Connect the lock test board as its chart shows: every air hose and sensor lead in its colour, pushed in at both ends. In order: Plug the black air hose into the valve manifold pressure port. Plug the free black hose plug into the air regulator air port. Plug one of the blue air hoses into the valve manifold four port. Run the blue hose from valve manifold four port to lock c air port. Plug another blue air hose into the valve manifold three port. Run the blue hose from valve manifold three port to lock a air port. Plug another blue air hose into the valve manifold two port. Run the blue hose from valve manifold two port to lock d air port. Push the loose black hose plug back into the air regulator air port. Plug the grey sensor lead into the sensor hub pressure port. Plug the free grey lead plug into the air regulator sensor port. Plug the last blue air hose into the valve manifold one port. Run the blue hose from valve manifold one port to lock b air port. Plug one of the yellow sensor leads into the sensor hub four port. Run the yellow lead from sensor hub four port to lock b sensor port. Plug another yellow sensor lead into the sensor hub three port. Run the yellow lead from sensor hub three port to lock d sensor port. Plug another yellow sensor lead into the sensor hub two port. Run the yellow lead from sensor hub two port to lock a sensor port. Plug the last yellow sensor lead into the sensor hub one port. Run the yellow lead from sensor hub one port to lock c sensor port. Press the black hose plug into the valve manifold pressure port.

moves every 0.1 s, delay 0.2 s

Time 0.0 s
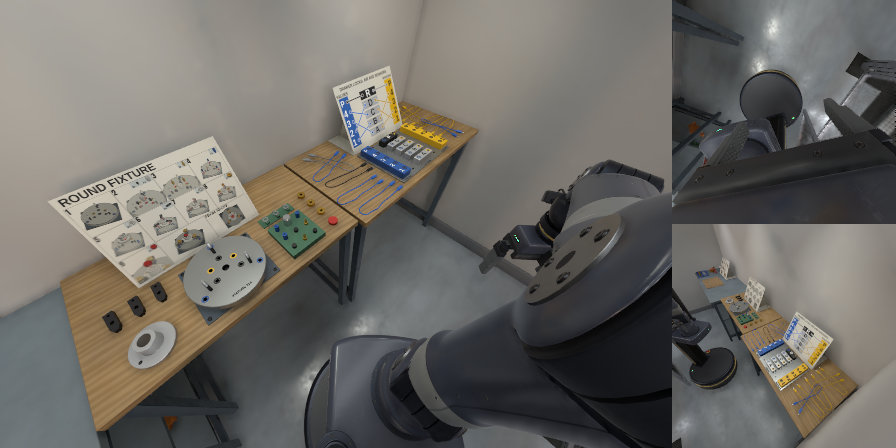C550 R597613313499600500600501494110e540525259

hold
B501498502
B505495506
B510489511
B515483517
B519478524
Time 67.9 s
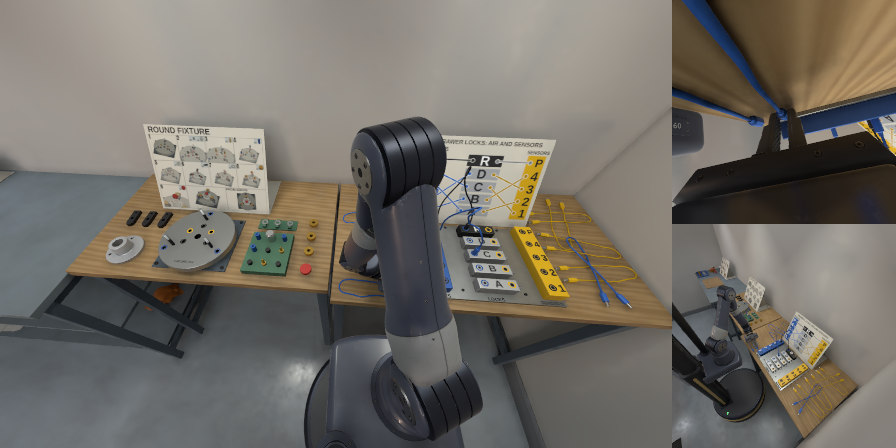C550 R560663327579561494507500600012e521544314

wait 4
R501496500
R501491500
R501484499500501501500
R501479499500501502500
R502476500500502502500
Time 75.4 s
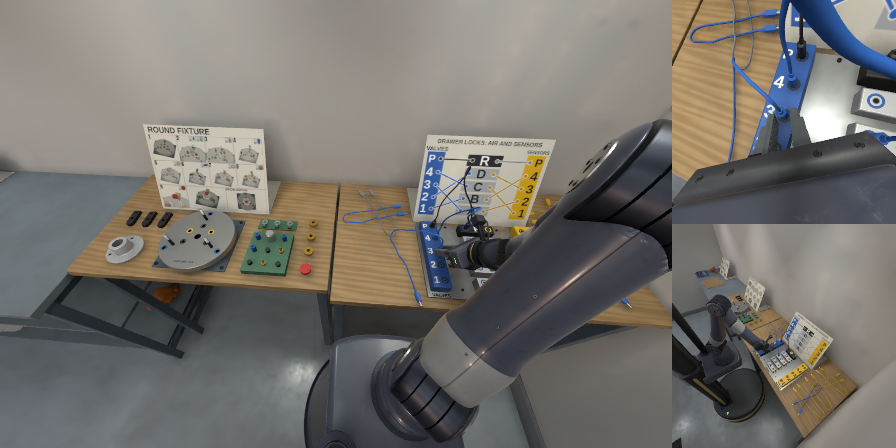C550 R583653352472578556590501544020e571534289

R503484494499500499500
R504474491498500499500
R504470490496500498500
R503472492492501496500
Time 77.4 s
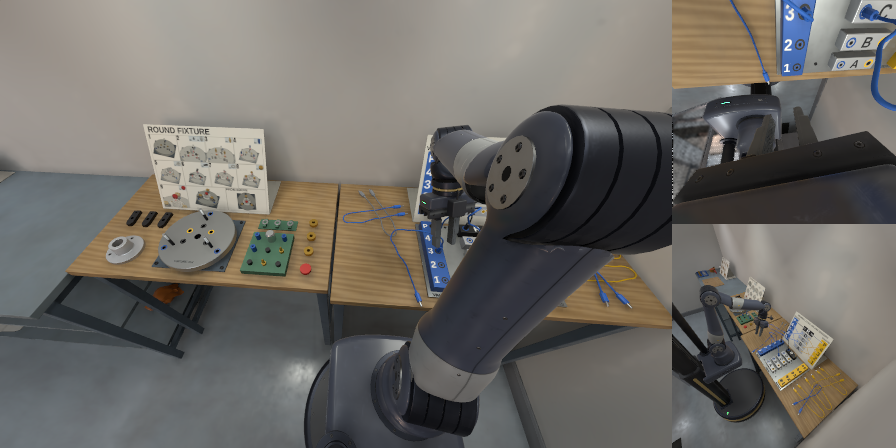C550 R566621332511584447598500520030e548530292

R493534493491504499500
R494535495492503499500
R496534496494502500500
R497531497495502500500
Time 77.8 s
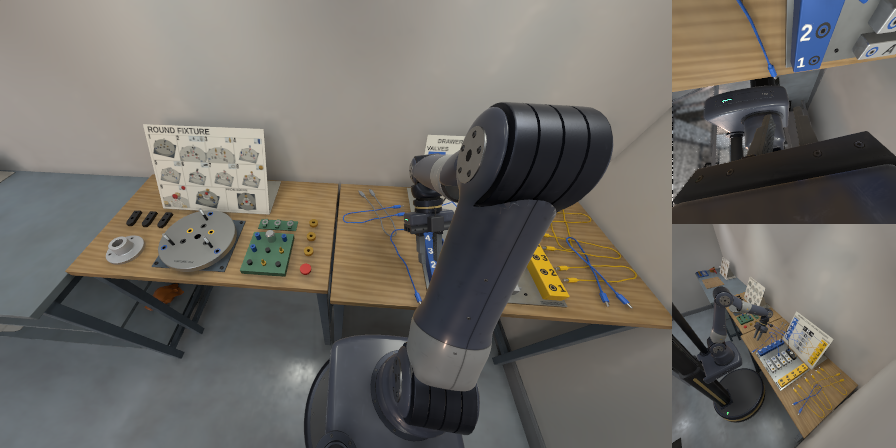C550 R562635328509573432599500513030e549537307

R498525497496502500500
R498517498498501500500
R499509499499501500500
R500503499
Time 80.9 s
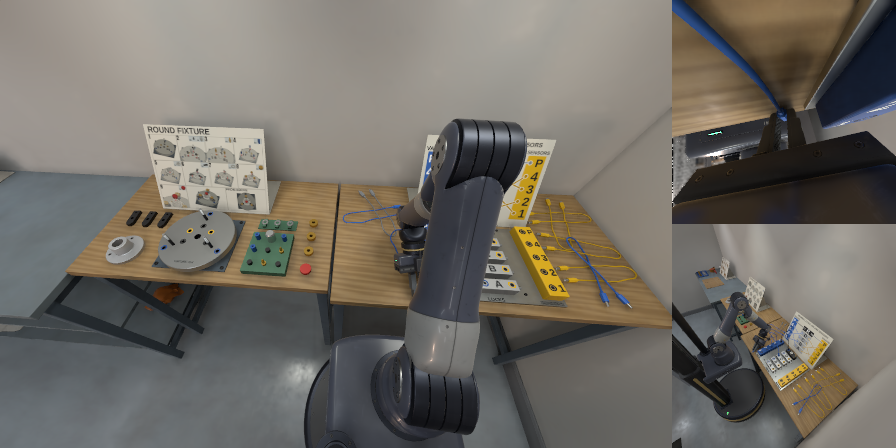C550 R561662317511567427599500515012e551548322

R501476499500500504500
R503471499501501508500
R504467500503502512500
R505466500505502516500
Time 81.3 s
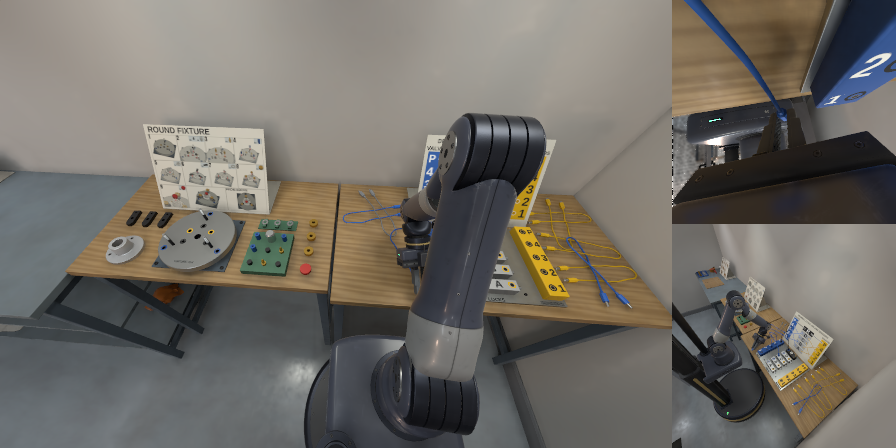C550 R562651318504569428599509515012e552542314

R506466501507502520500
R508468503510502523500
R511471505513502524500
R513478506517502523500
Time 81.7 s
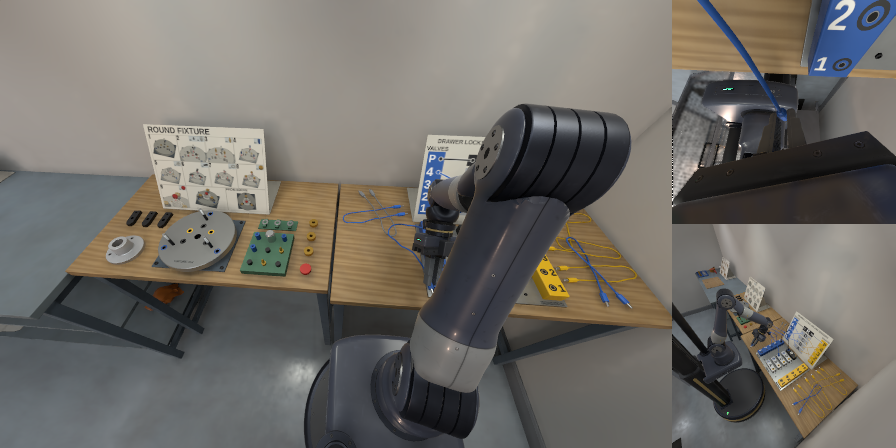C550 R564638319483575436593534515012e556534300

R515484507520501522500
R518490508523500520500
R522495509525500518500
R525499509527500514500
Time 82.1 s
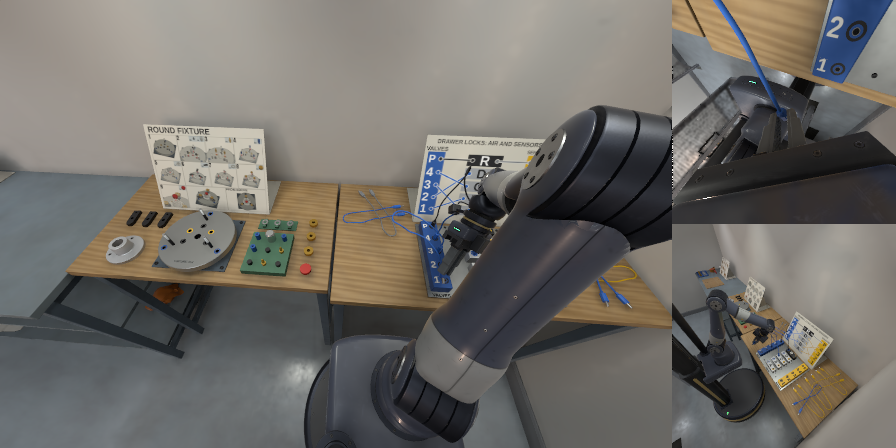C550 R571630322455580460578557527012e561531290

R528502508528500510500
R530504506529499506500
R533506505530499503500
R535507503530499499500
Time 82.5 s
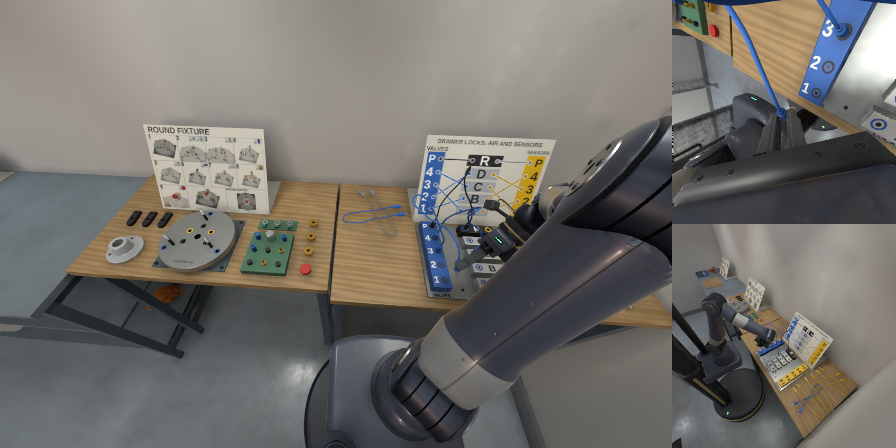C550 R583631326441581494567553552012e568531284

R538507500530500496500
R538506497528500493500
R536506496525499491500
R528509496519499492500
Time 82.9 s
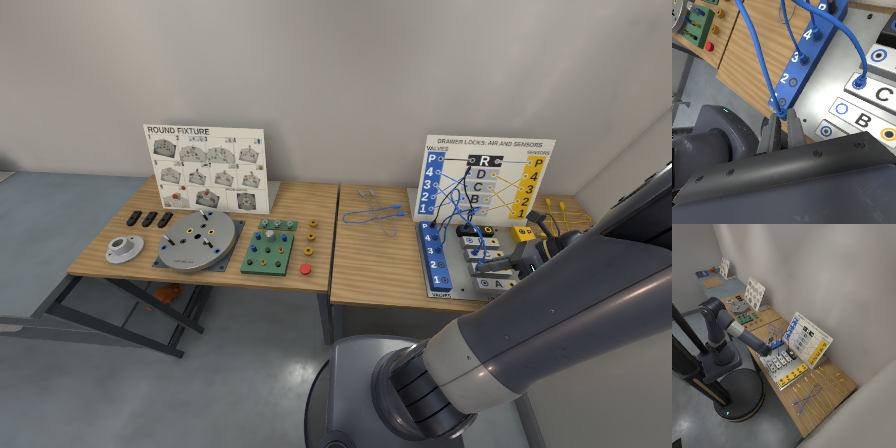C550 R600634327445578530569522569012e576533279

R519514496513500494500
R509518498507500496500
R503520500
R500516501
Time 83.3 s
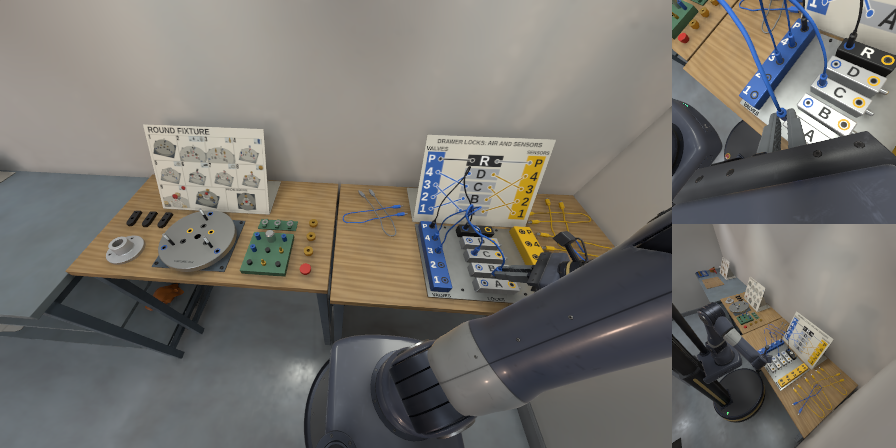C550 R609640325451574546569501572012e583535277

R499510500500500500500
R499505500
hold
hold
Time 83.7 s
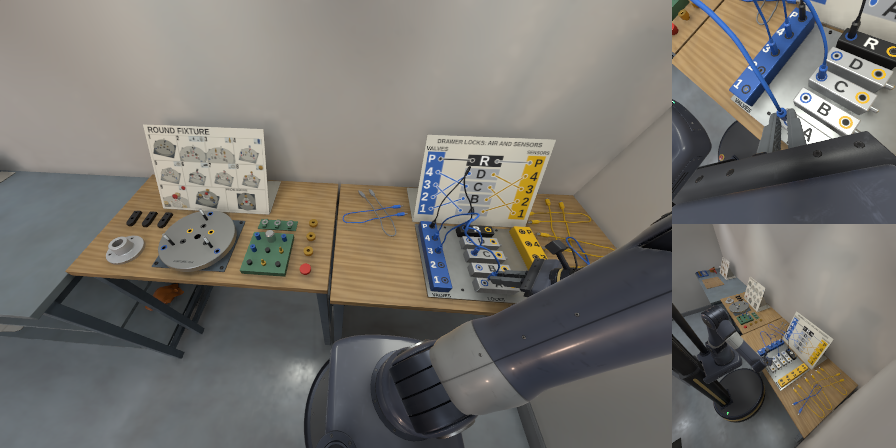C550 R609645326452574547569500572012e586537278

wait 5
R499499500
hold
hold
hold
R500502500
R500505500501500501500
R501507500
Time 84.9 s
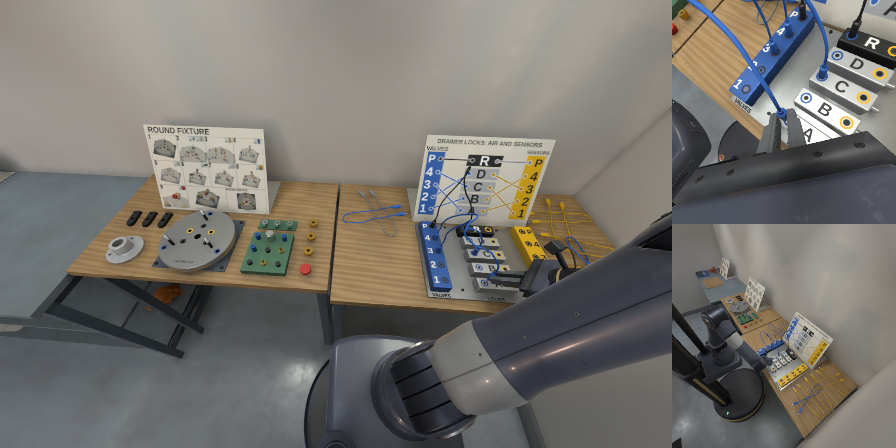C550 R609645326452574546569500572012e586537278

R501507500
R501507500
R500507500
R500506500
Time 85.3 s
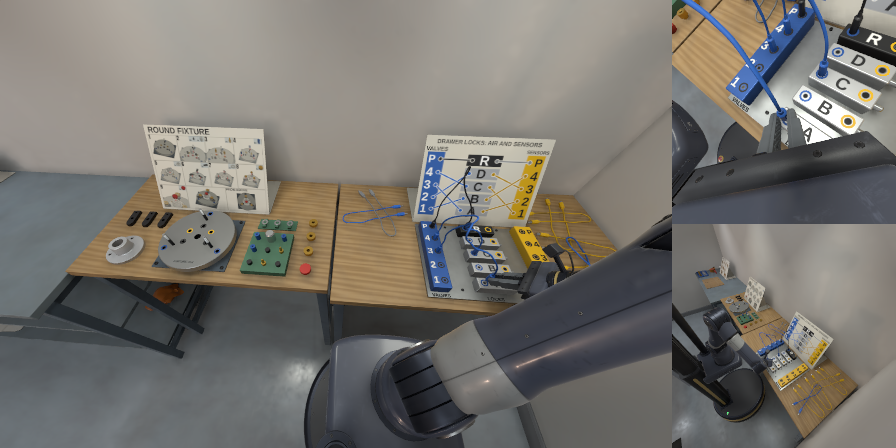C550 R610648326451573547569500572012e589539279

R499504500
hold
R499502500
hold
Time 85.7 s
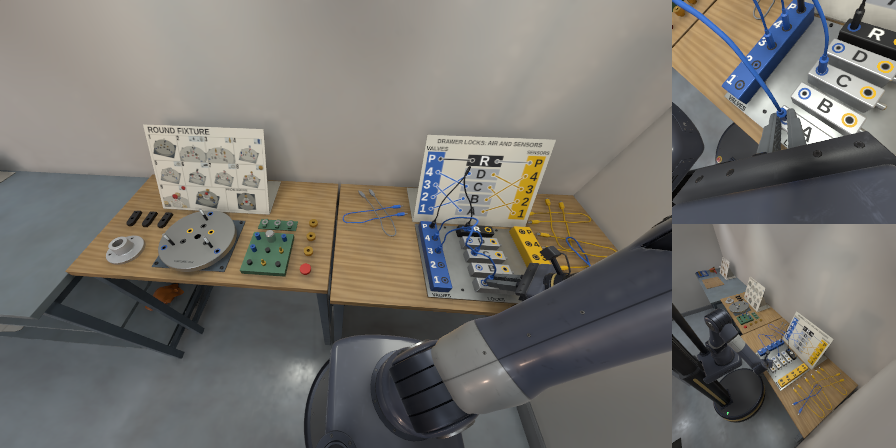C550 R610650326451573548569500572012e590540279

hold
R499506500
R499510500
R499511500
R499513500499500500500
R499511500
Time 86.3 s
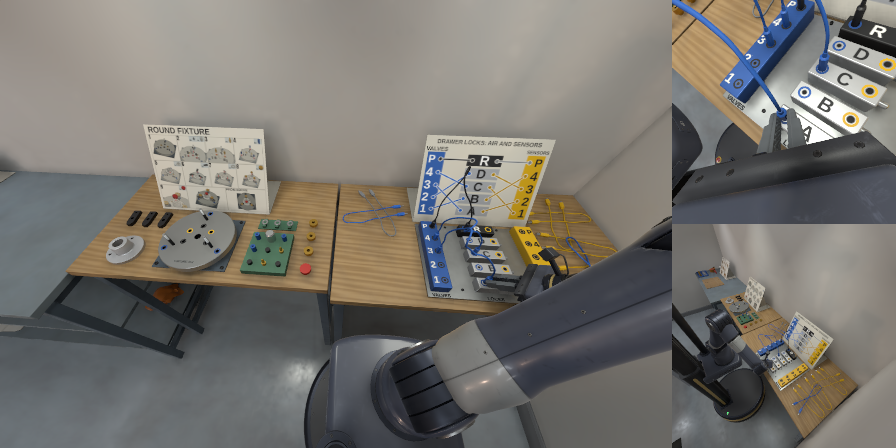C550 R610651326451573548569500572012e592541280

R499508500
R499504500
R499501500
R499500500
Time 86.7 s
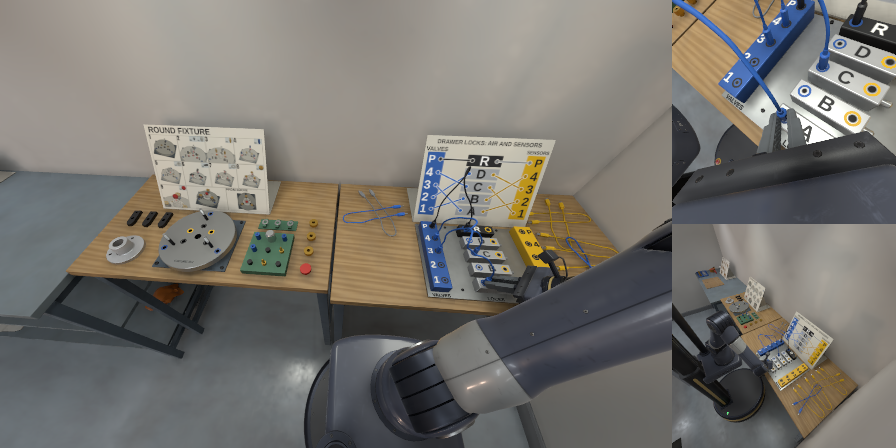C550 R610652326450572548570500572012e593542280

hold
hold
R499500499500500500510
R499500499500500500508
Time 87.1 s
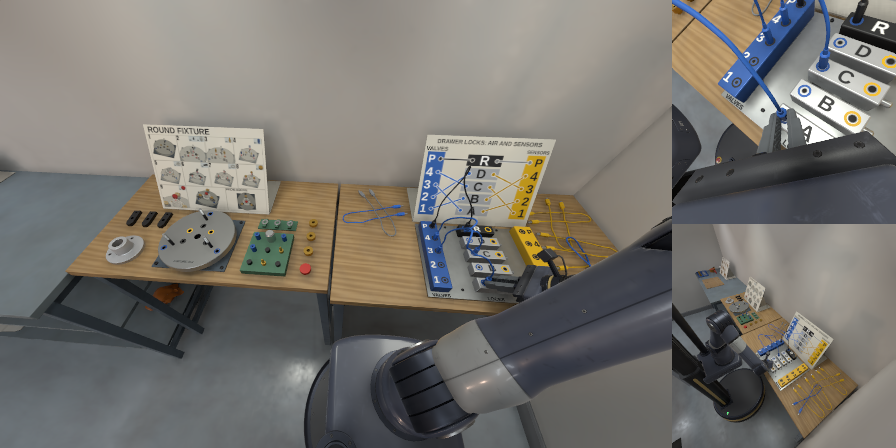C550 R610652326451573547570500572012e592541280

hold
hold
hold
R500500500
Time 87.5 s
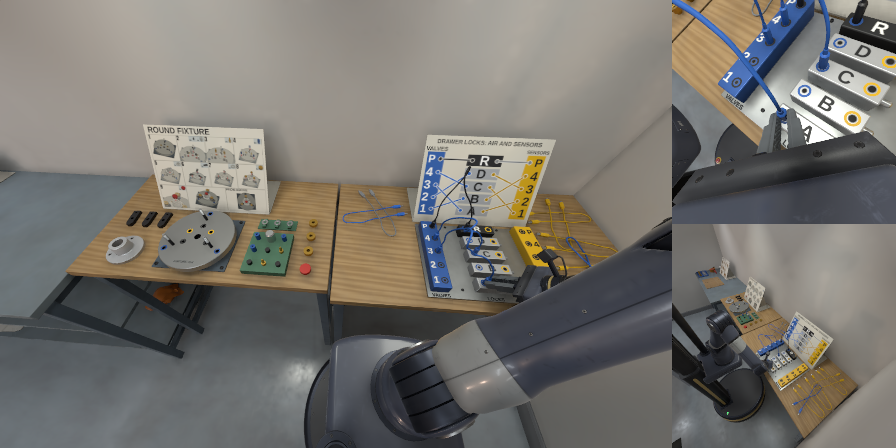C550 R609652326451573548570500572020e592541280

R501497500
R502492498
R504484495
R507474493499501500500
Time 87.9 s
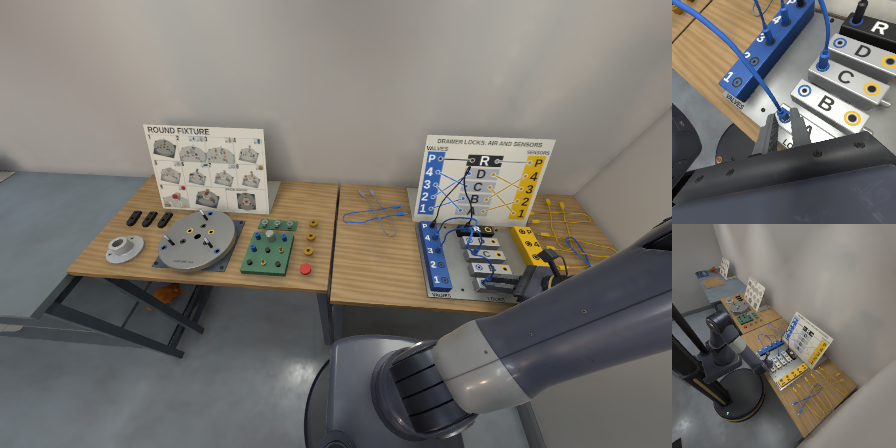C550 R610651325451573547570500572020e591541279

R508464495497503501500
R506456498494505503500
R504452504490507505500
R501450509487510507500
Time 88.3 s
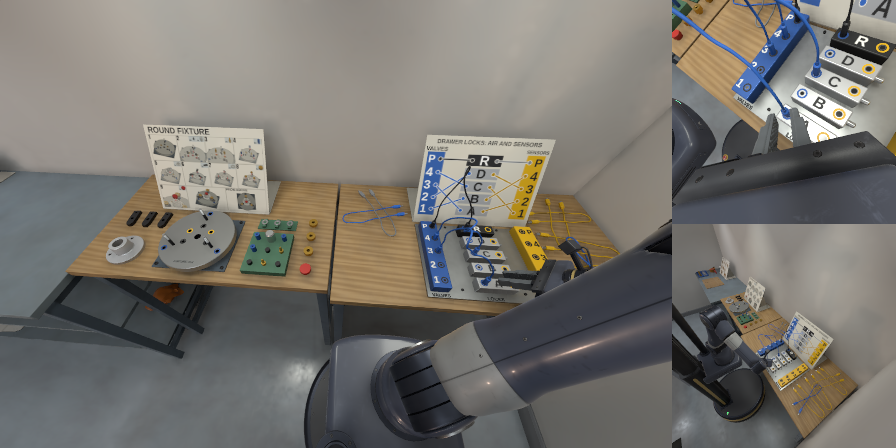C550 R613633324451575545573507568020e583535276

R500450512484513508510
R500454513483515508500
R500458515482517507500
R499464516482518507500
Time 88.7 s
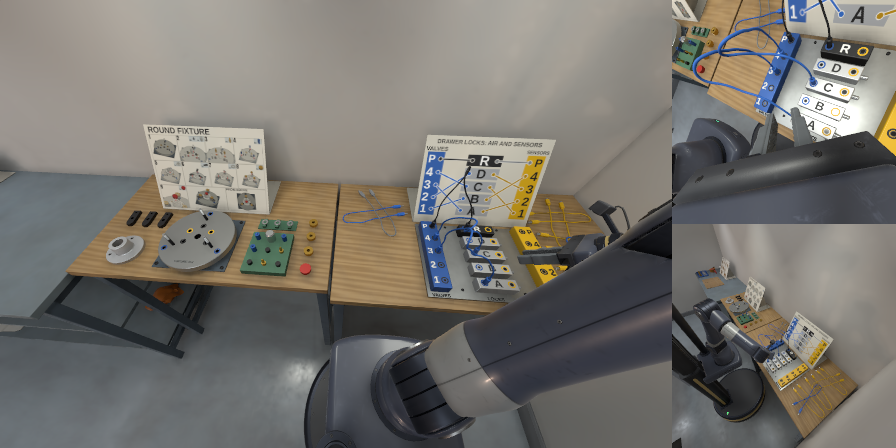C550 R614614328451579537582527551030e573531275

R498470517481519506500
R499476518480520505500
R498483519481521504500
R498489519481523503500
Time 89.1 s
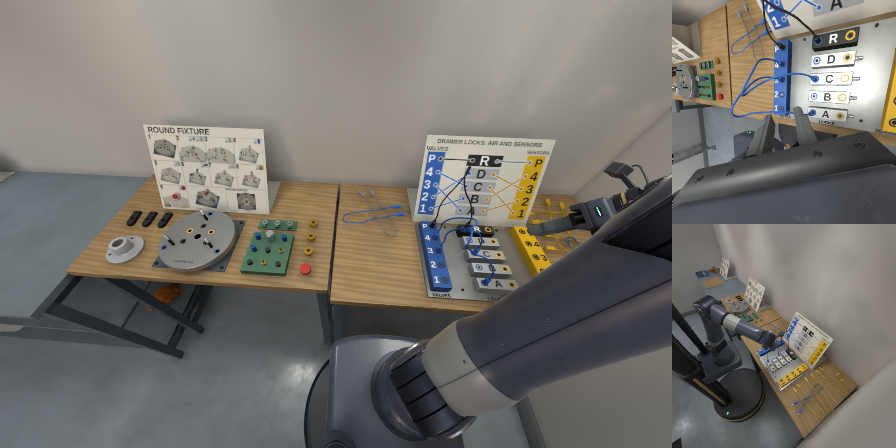C550 R613601335453584526588544515030e570530278

R497493520481525502500
R496496520481525501500
R496500520482526500500
R495502521483527499500
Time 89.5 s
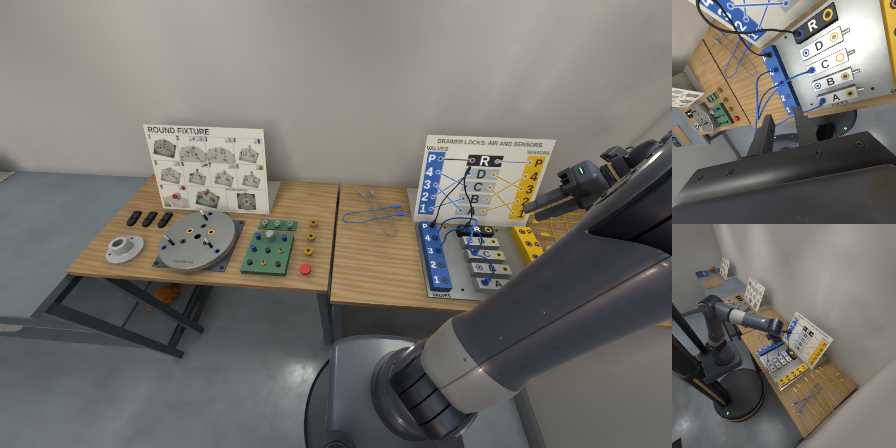C550 R612597344458589516584545470030e570531283

R494505522484528498500
R494508522485529497500
R493511522486530496500
R492514521487530495500
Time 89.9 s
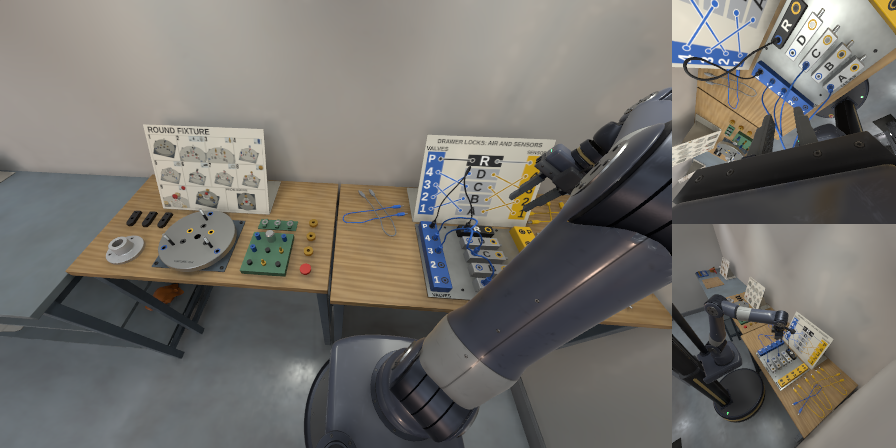C550 R609600353467594509564529429030e570533289

R491516522488531494500
R490517522490531494500
R490518520492529494500
R490519518493526494500
